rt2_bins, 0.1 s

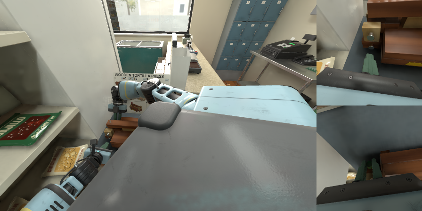R 559 -358 858, -14 49 -86, -91 -40 -8, 16. L 493 -203 853, 46 -69 -55, -89 -38 -27, 0. Base. Head -62 41. Camera 90 -74 1421, 35 -66 -66, -88 -47 0

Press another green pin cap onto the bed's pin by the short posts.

0 128 128 128 128 128 128 255 128 126 128 128 128 128 255 128 128 128 128 128
